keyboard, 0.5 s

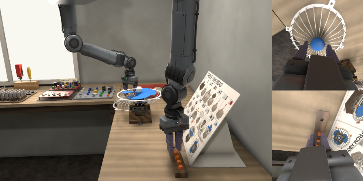R 125 420 738, 1 100 -1, 95 -1 33, 23. L -51 401 1397, 0 100 0, 81 0 -58, 64. Base. Camera 473, -1 26 97, 100 4 0

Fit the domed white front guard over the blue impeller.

L> d1 f10
